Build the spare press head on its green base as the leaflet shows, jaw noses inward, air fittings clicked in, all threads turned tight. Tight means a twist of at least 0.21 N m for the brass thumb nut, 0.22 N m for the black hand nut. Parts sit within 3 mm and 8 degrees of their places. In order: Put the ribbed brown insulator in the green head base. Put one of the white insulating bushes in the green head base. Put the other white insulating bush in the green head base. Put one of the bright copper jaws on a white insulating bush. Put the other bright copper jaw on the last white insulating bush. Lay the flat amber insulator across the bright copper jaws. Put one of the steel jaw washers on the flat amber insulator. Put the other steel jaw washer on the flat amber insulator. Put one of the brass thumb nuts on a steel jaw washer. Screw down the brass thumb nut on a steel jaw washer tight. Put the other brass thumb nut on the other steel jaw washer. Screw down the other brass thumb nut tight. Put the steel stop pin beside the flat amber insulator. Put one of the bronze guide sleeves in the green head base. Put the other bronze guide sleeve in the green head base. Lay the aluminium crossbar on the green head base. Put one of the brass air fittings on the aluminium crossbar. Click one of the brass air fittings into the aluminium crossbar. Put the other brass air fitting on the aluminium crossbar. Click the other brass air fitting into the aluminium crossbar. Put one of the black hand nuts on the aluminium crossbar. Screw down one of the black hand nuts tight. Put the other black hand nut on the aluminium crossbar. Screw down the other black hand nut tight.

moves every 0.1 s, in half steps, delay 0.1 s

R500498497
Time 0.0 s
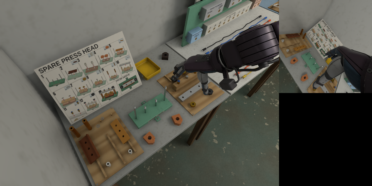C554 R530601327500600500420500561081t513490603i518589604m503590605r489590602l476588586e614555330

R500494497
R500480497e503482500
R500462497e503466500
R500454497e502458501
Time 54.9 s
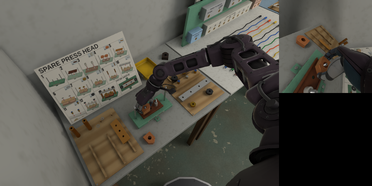C554 R495671348500600501418500443043t512511605i520567605m506567606r492535547l482535542e569595353

hold
hold
hold
hold
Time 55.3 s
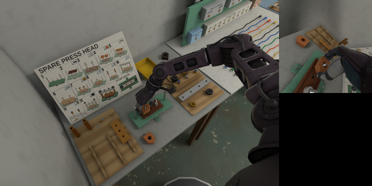C554 R495671348500600501418501443043t514511605i520567606m506567606r491536547l482535542e570595353

R501498498
R501496498t500520496m500491497
hold
R500494497500496500500
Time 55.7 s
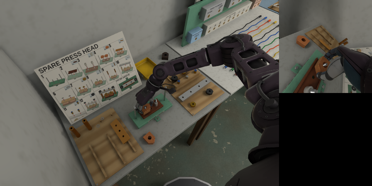C554 R495671348500600501418501443043t514511605i520567606m506567606r491536547l482535542e570595353

R500498497
R498502499
R498506499
R500508497500498500500
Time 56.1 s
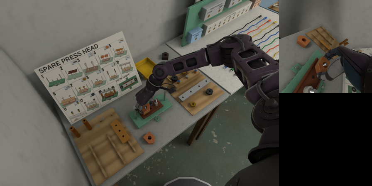C554 R495671349500600501419501442043t513511605i520567605m506567605r491536547l482535542e569595353

R501512498
R500508497
R500508497
R500508497
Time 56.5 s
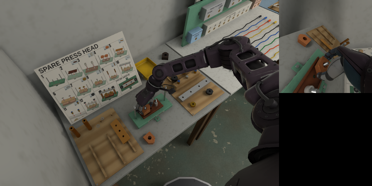C554 R495673349500600501419500441043t513511605i520567606m506567605r491536547l482535542e569597353

R500508497
R500506497
R500506497
R500508497
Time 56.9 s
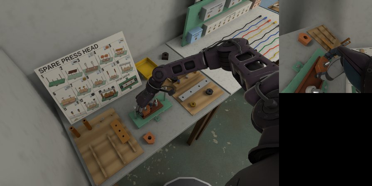C554 R495675348500600501419501441043t513511605i520567606m506567605r491536547l482535542e568598352

R500508497
hold
hold
R498498499
hold
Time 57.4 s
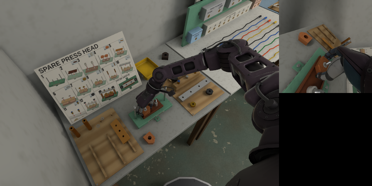C554 R495676348500600501419500441043t513511605i520567605m506567605r491536547l482535542e568599352

hold
hold
R500498497
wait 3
Rt501515498i499493499m500493499
Rt500505500i500498500m500498500
Rt500499500i500501500m500501500
Rt500497500i500503500m500503500
Rt500496500i500504500m500504500
hold
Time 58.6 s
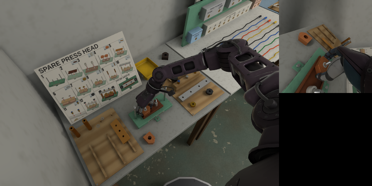C554 R495676349500600501419500441047t513509605i520569605m506568605r491536547l482535542e568599352

Rm500504500
Rm500504499
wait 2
R500478497500500500500m501504500
R505456494
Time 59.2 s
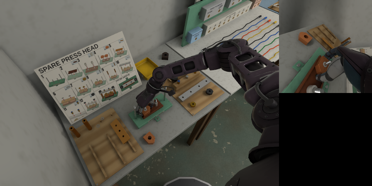C554 R495676349500600501419500441053t513506605i520572606m505571605r491536547l482535542e568599352

R523440475m501504500
R539442447m500501500r501498509l501497508
R540466408500496500500t500506500i499498500m499497500r501498508l501497507
R526498381498492499500t500513499i499494499m499492499r500499504l500499504
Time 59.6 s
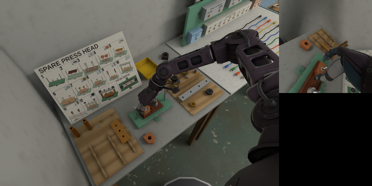C554 R499666344500600501419500441054t513506605i520572606m506574605r491535549l482534544e574590354

R498528377498488499500t499500500i500500499m499500500r500500502l500500502
R477544390498486499500t500496500i500502500m500502500
R479552425
R490548465500496500500
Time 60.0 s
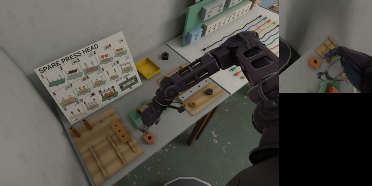C554 R500670321500600500424501435048t512510605i520570605m505571605r492534555l482533550e573595353

R498530490
R500512497
hold
hold
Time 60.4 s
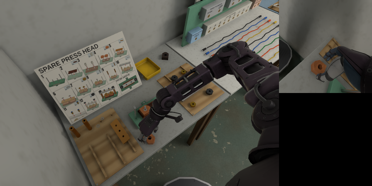C554 R499676317500600500425501434051t513508605i520571605m505572605r492534555l482533550e570601351

hold
R501512498
R498526499
R500532497
R500528497
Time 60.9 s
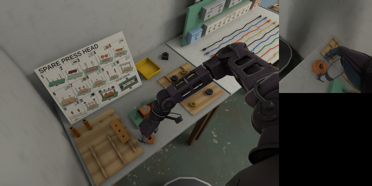C554 R499679317500600500425500434051t513508605i520571605m505572605r492534555l482533550e569602350

R501518498
hold
hold
Rt500505500i500495500m500495500
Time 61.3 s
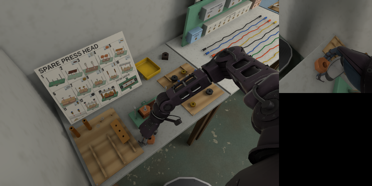C554 R499683317500600500425501434051t513508605i520571605m505572605r492534555l482533550e569604350

hold
Ri500495500m500495500
Rt500504500i500495500m500495500
Rt500504500i500495500m500495500
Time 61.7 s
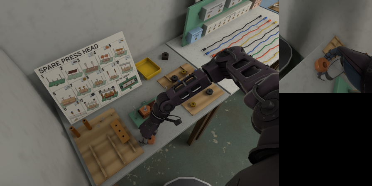C554 R499683317500600500425501434042t513512605i520566605m505567605r492534555l482533550e569604350

Rt500504500i500501500m500501500
Rt500501500i500499500m500499500
Rt500507499i500496499m500496499r500500499l500500499
Rt501514497i500492499m500492498r500500497l500500498
Rt501518496i499491499m500491498l501500498
Rl501500498
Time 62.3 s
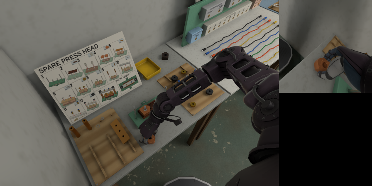C554 R499683317500600500425501434036t513515604i520564605m505564605r492534553l482533549e569604350

Rt501518496i499490498m500491498r500500498l501501498
Rr500500498
Rr500500498l500500498
hold
Rr499500498l500500498
R500486500500502500500
R500464503500508500500
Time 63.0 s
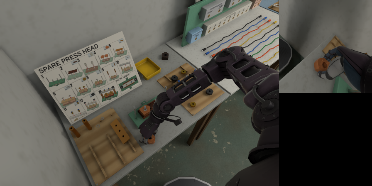C554 R499683317500600500425501434035t513516604i520563605m506563605r492534549l482533545e569604350

R503448515500520500500r500501498l500501499
R506446531500538500500
R508454540500550500500
R510464545500556500500
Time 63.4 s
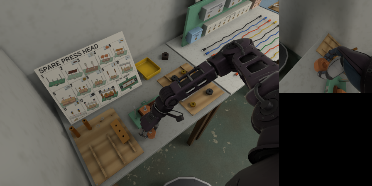C554 R500674322500600500414500449035t513516605i520563605m506563605r492535548l482534544e573598352

R510472545500556500500
R507474545500558500500
R507474545500558500500
R509472546500556500500
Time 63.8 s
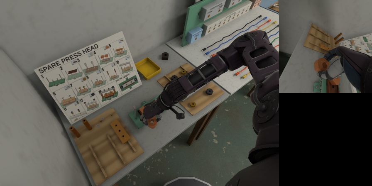C554 R502668331501600500401501487035t513516605i520563605m506563605r492535547l482534544e580592352

R510472545500556500500
R509474546501556498500
R509474546501558498500
R509474546500558500500
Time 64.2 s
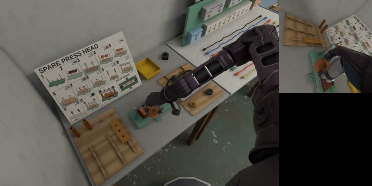C554 R504663341501600500403501526035t513516605i520563605m506563605r492535547l482534544e583588352

R509474546500556500500
R510474545500556500500
R509478546501556498500
R509488546501556498500
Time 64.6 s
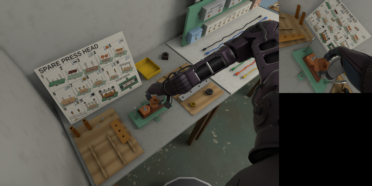C554 R506658351501600499422501562035t513516605i520563605m506563605r492535547l482534544e584585353

R506510536501544498500
R503540521500528500500
R501558508500514500500e492544491
R502556501
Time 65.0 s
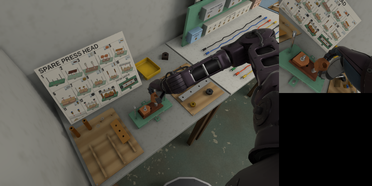C554 R507663358501600499441502581035t513516605i520563605m506563605r492535547l482534544e583590352

R500538497
Rt503518496r500501499l500501499
hold
hold
